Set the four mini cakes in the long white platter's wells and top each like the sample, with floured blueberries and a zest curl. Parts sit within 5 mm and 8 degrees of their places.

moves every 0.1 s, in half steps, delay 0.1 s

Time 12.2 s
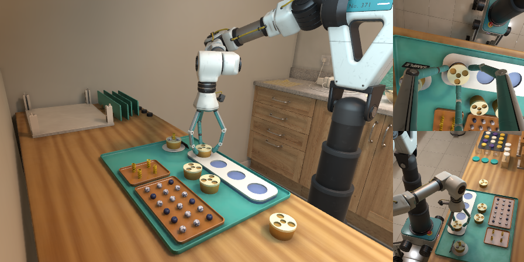C520 R510593458500600500527500404060t500463699i532518699m469519699e525508547

hold
Rm499500500
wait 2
R502488499
R503476497
R500460487500494500500
R496452473500486500500
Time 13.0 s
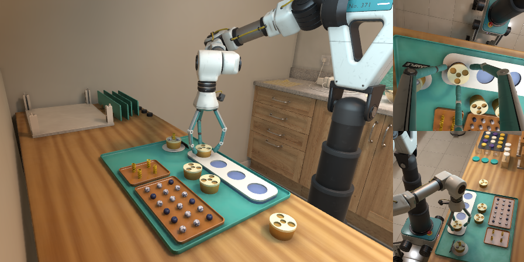C520 R510592457500600500527500404067t500460699i535520699m465520699e525508547

R488452440500482500500
R480460408501478502500e463522419
R475476381500478500500
R471490369501478502500
R475506374500478500500
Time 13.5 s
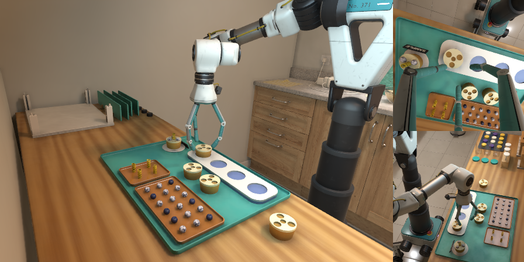C520 R508585448500600500536500407067t500460699i535520699m465520699e520511536

R477518390500478500500
R484524420498482501500
R491526451498484501500
R495518475
hold
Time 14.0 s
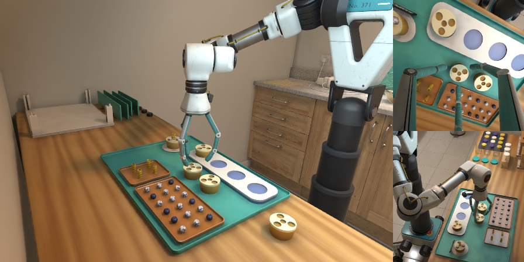C520 R502588426501600500550500413067t500460699i535520699m465520699e515517516

hold
hold
R504498499
hold
R504500499
R504508499
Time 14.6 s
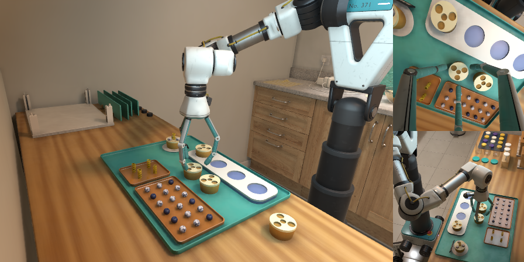C520 R501589425500600500552500414067t500460699i535520699m465520699e515518515

R504516499501500502500
R504524499
R503526500
R503522500
R503516500t500502500i498499500m502499500
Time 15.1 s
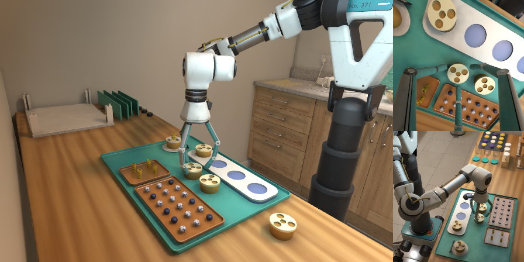C520 R502593425500600500552500414067t500460699i535520699m465520699e516519515

Rt500508500i493496500m507496500
R503504500t500507500i495497500m505497500
R503502500i494497499m506497499
Rt500504499i494497499m506497499
Rm506496499
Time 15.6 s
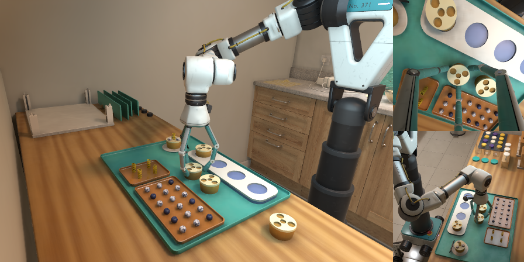C520 R502595425500600500552500414055t500466699i529517699m471517699e516520515

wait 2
R507484502
R516470510500502500500
R542458530500512500500m505498499
R573456554500522500500
R597464575500530500500
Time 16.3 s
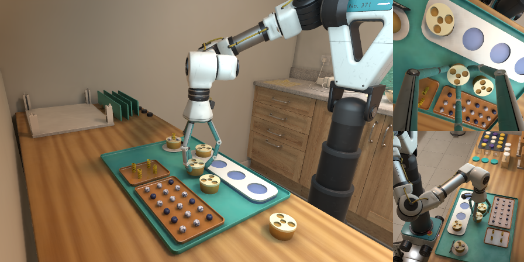C520 R505591427500600500549500413053t500467699i528516699m471516699e516519517

R607474581500532500500
R588494567500530500500
R563508546502524499500
R536512525502516499500
hold
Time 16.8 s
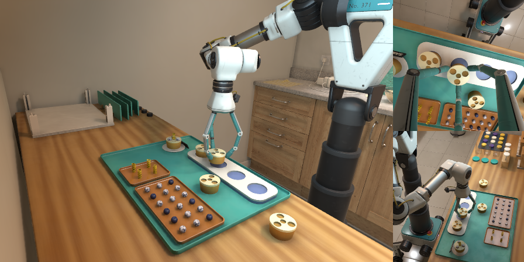C520 R521589439499600500532500405052t500467699i528516699m472517699e521518530

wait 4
Ri496497499m504497499
hold
hold
R503498497
hold
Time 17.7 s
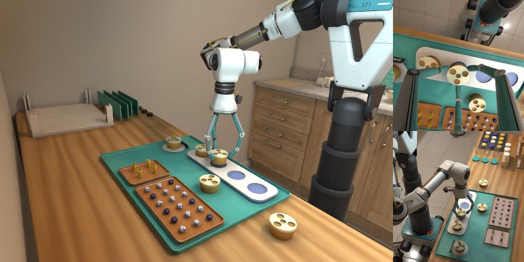C520 R523590440500600500529500404052t500467699i528516699m472516699e521519531

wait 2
R503508500
R503516500500502500500
R504520499
R504516499i497498500m503498500
Rt500501500i499499500m501499500
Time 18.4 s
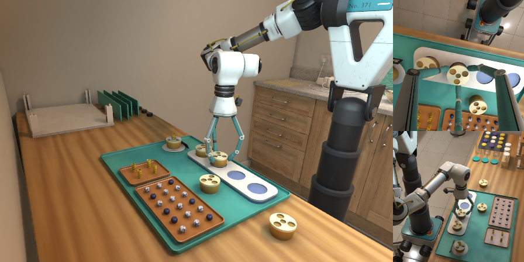C520 R523592440500600500529500404052t500467699i528516699m472516699e522520531

R503504500t500499500i501500500m499500500
Rt500498500i501501500m499501500
Rt500498500i502501500m498501500
Rt500497500i502502500m498502500
Rt500495500i505503500m495503500
hold
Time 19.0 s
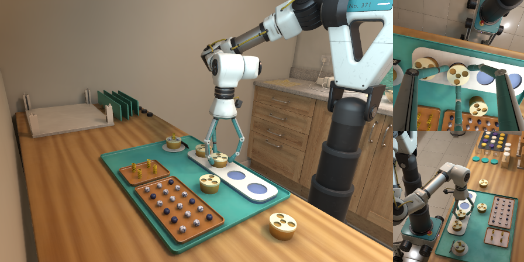C520 R523593440500600500528500404057t500465699i530517699m470517699e522520531

Ri503502500
hold
Ri501501500
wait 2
R502488499
R502476499
R500458490500492500500
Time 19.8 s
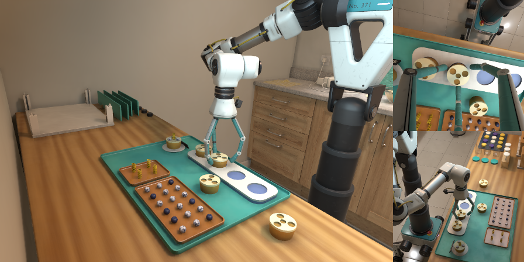C520 R523593440500600500528500404066t500461699i535520699m466520699e522520531

R497446477500484500500m499501500
R490448444500478500500t500499500
R482458411500474500500
R474478382500474500500
R471496369500474500500
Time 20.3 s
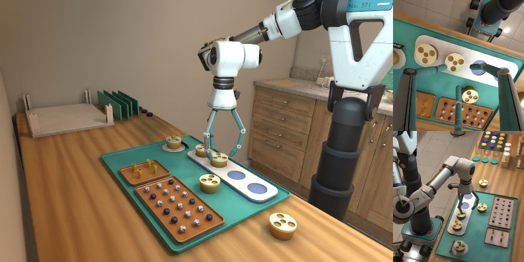C520 R520584432500600500539500408068t500460699i535520699m465520699e519519524

R473514375500474500500
R477522390498474501500
R483524416498476501500
R487522443498482501500
R496516470498488501500
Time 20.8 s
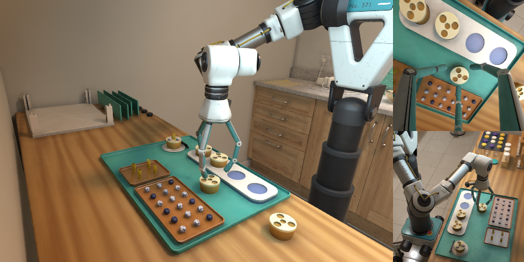C520 R515588410501600500554500416068t500460699i535520699m465520699e515523502

hold
R502502496
hold
hold
R503506500
R503516500
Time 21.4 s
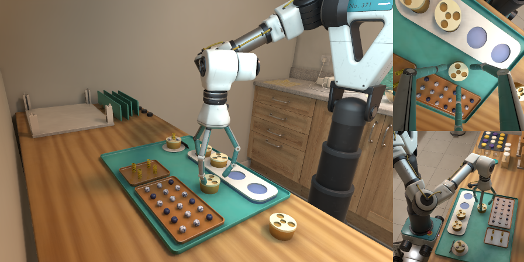C520 R514589407500600500558500418068t500460699i535520699m465520699e516523499

R503524500e501502504
R503528500
R502522499
R502516499t500502500i498499500m502499500
R504510499t500508500i493496500m507496500
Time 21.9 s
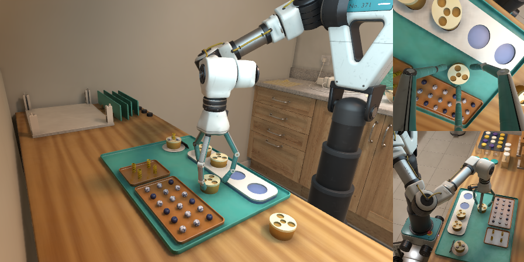C520 R514594407500600500558500418068t500460699i535520699m465520699e516524499

Rt500511500i490494500m510494500
Rt500502500i496498499m504498499
Rt500503500i495497499m505497499
hold
Rt500504500i495497500
Ri495497499
Rm505497499
R503496500i495498499
R505484503500492500500
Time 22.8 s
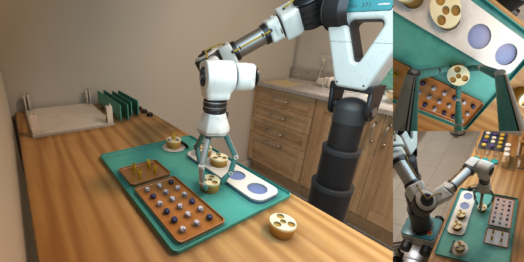C520 R514595407500600500558500418052t500467699i528516699m471516699e516525499

R516472510500482500500
R541460531500470500500
R573456554501462502500
R599464574500456500500
R607476581500454500500
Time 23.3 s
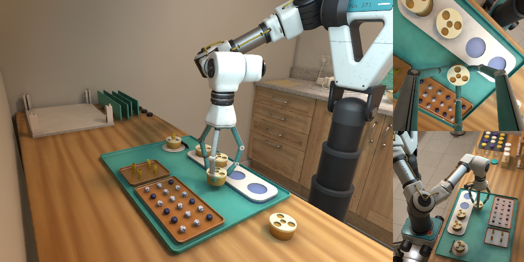C520 R520590412500600500570500428052t500467699i528516699m471516699e515523502

R590494569500460500500
R565508548502468499500
R536512525502480499500
hold
R508502504t500503499i496497499m505499499
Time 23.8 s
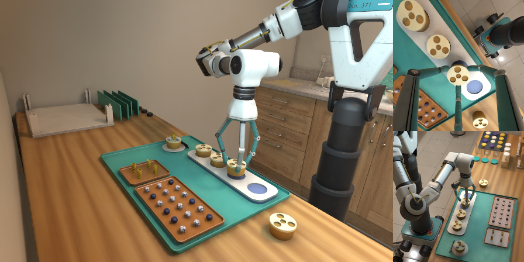C520 R534589423500600500584500446052t500467699i528516699m472516699e517523512

hold
hold
hold
R503508500500502500500
R503516500i495498499m504497500
R503520500
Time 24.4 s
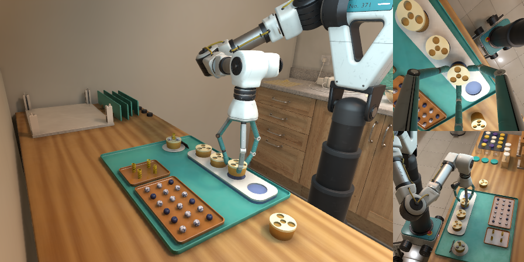C520 R535590423500600500585500447052t500468699i528516699m472517699e517523512

R503516500t500502500i496498500m503498500
R502510499t500501500i499499500m501500500
Rt500499500i501500500m500501499
Rt500499500i501501500m499501500
R503500500501502502500t500498500i502501500m498501500
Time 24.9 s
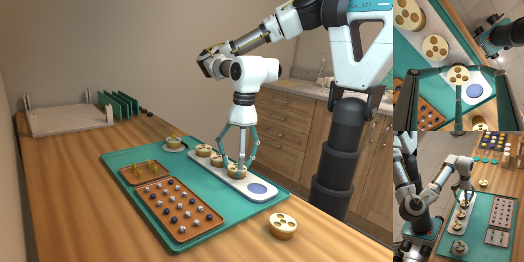C520 R535593423500600500584500446052t500467699i528516700m472517699e518524513

Rt500497500i502501500m498501500
R503498500t500494500i505503500m495503500
R502498499500500500500i505503500
hold
Rm498500500
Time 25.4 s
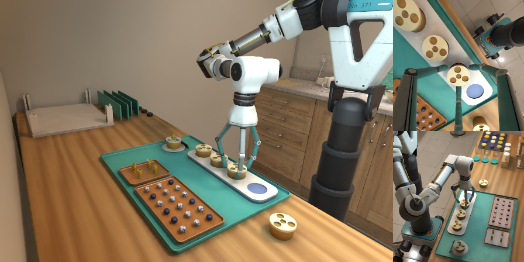C520 R535594423500600500584500446064t500461699i533519699m467520699e518524512

Rt500499500
hold
hold
R503486500
R504474499
R508460488
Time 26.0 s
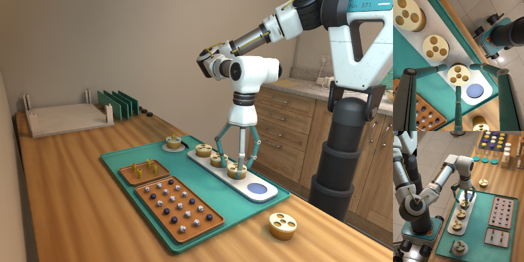C520 R535593423500600500584500446067t500460699i535520699m465520699e518524513

R513450471
R523452440
R535460410
R543474382
R549486370
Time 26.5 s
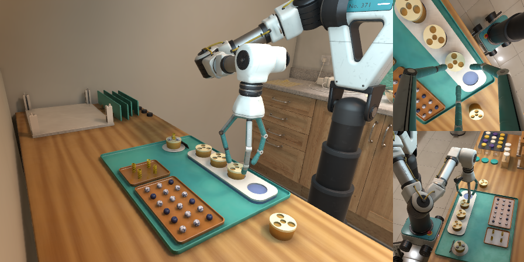C520 R537585416500600500584500446067t500460699i535520699m465520699e516523504

R551496363
R551504363
R551512363
R549518364
R547520374
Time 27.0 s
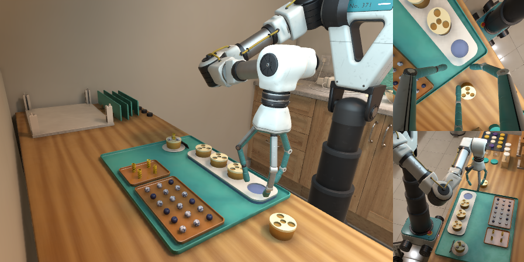C520 R546585387500600501584500446067t500460699i535520699m465520699e519526475

R543522391
R534520418
R523518443
R513512469
hold
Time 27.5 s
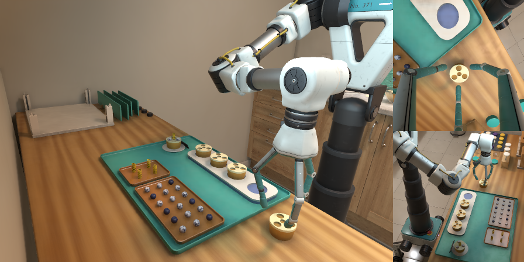C520 R552589369500600501584500446067t500460699i535520699m465520699e527527456

hold
hold
hold
R504508499
R504518499
R504526499
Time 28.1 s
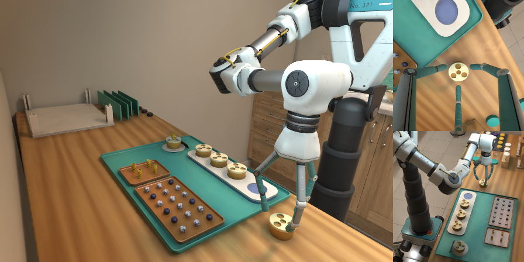C520 R553591367500600500584500446067t500460699i535520699m465520699e528527455

R504528499
R503522500
R503516500t500502500i497499500m502499500
R502510499498500501500t500508500i493496500m507496500
Rt500506500i495497500m505497500
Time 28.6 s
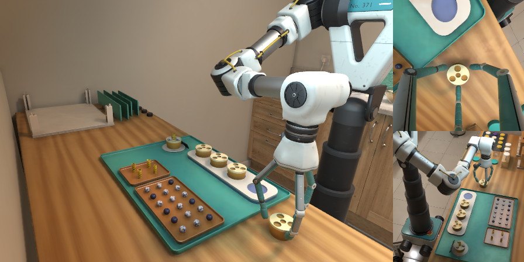C520 R553596367500600500584500446065t500461699i533519699m466519699e529529455

Rt500504500i494497499m506497499
R503500500t500504500i495497499m505497499
Ri494497499m505497499
hold
Rt500503499
Ri496497499
R503496500
R503488500
R501476504
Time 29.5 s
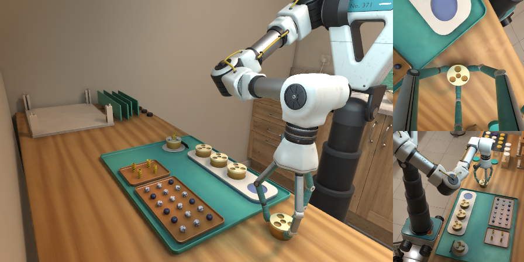C520 R553596367500600500584500446053t500467699i528516699m471516699e529530456

R497468525500498500500
R492466553
R488470587500496500500
R484474614500496500500
R481480629500496500500
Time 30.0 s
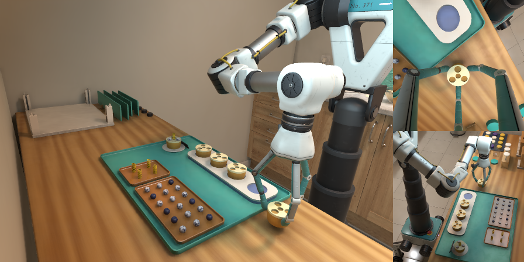C520 R552591374500600499585500447052t500467699i528516699m472516699e526529461

R480484634502494499500
R481490626
R485494608503494500500
R489502581
R494506556
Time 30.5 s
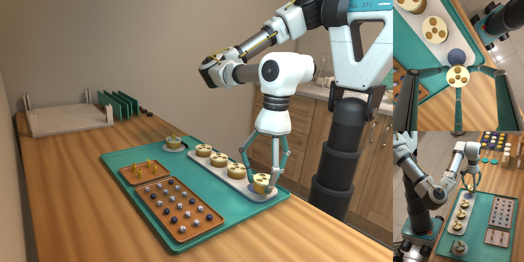C520 R548589398500600499586499450050t500467699i527515699m473516699e519529485

hold
R501502514
hold
hold
hold
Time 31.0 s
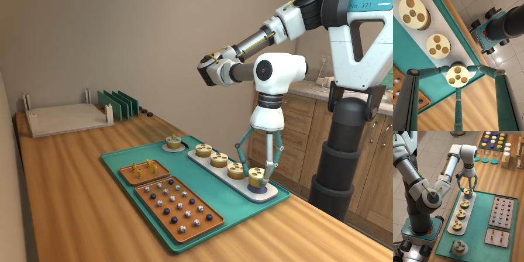C520 R547590406500600500587500450050t500468699i527515699m473516699e519528491

R504514499500496500500
R504526499500494500500i497499500m502498500
R506530501500494500500
R504522502i498499500
R503512500t500501500i500499500m501500500
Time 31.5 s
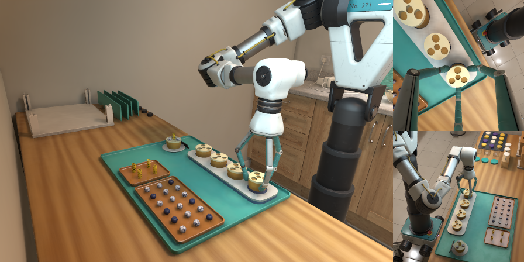C520 R548594406500600500588500453050t500468699i526516699m472515699e519529492

R502506499t500499500i501500500m500501500
Rt500498500i502501500m499501500
Rt500498500m498501500
Rt500497500i502501500m497501500
Rt500495500i506503500m494503500
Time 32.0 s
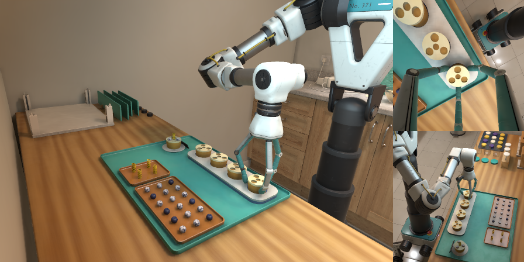C520 R548595406500600500588500453054t500466699i528516699m471517699e520530492

R503498500i506503500m495503500
Rt500497500i505503500
Rm498501500
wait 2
R503486500
R502474499t500502500i498499500m502499500
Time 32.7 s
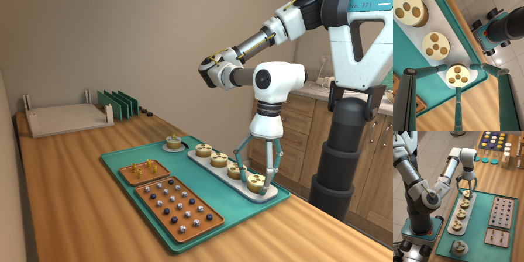C520 R548595406500600500588500453067t500461699i535520699m465520699e520530492

R500456497500502500500t500507500i493496500m507496500
R492444491500506500500t500511500i490494500m510494500
R473436470500508500500t500511500i490494500m510494500
R447436448500510500500t500511500i490494500m510495500
R418448422500512500500t500510500i490494500m510495500
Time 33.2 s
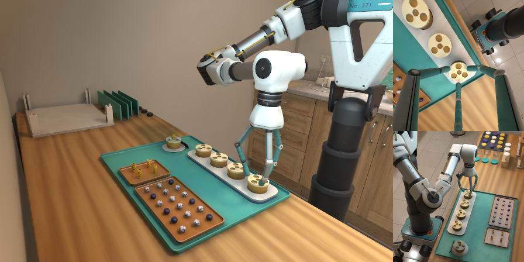C520 R546587405500600500587500451045t500471699i526514699m475514699e518527491

R401468407500512500500t500500501i498499500m502499500
R391488398500512500500t500503500i495497499m505497499
R389504395500510500500t500503500i497499500m503498500
R389520395500510500500t500505500
R391532398500510503500t500501500i499500500m500499500
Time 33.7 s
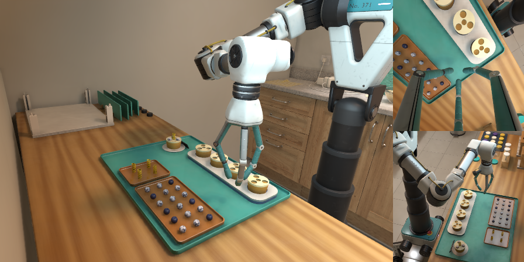C520 R527582388501600500583499445025t500480699i516509699m484509699e516521478

R399542407498510504500t500504499i495497499m504497499
R413550421498510504500t500501500i499499500m501499500
R438548442497510503500t500504499i496498499m504498499
R463544463t500499501i502501501m499501501
R482528481
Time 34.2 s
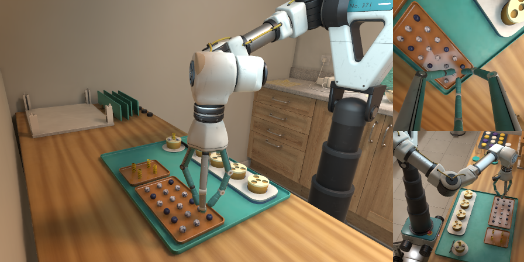C520 R507590371501600501579500439017t500484699i513507699m487507699e519518462

R492514494500502503500
R499504498
hold
hold
hold
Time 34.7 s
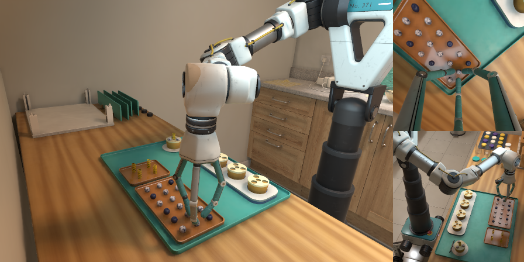C520 R504594369500600500578500437020t500483700i514508699m486508699e520519459

hold
hold
hold
R504498502
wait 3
R504510499e500498497
R504520499
R503522497
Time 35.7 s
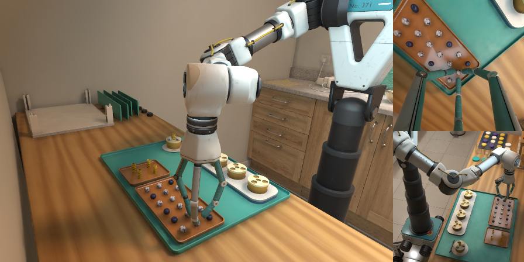C520 R505594369500600500578500437020t500483700i514508699m486508699e520519460

R503518497t500503500i498499500m502499500
Rt500505500i496497500m504498500
R503504500t500505500m504498500
Rt500505500i496497500m504498500
R503500500t500502499i498499499m502499499
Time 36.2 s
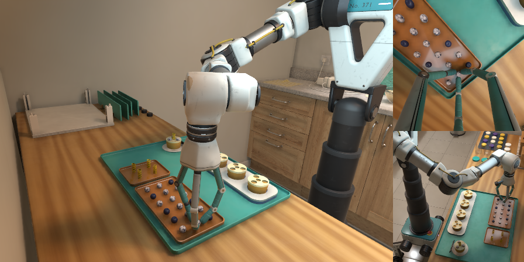C520 R505598369500600500578500437013t500487700i511506700m489506700e521520459

Rt500504498i494497498m506497498
Rt500504498
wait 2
R507488505
R514478511
R535466533
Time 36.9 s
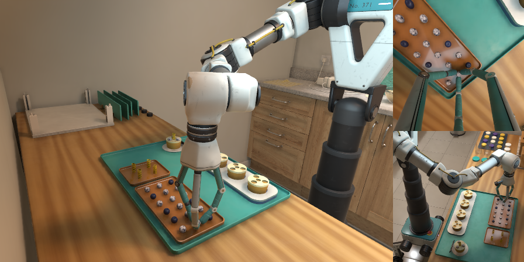C520 R505597369500600500578500437011t500488699i510506699m490506699e521520459

R555460555
R578460581
R594462596
R603466607
R606470612
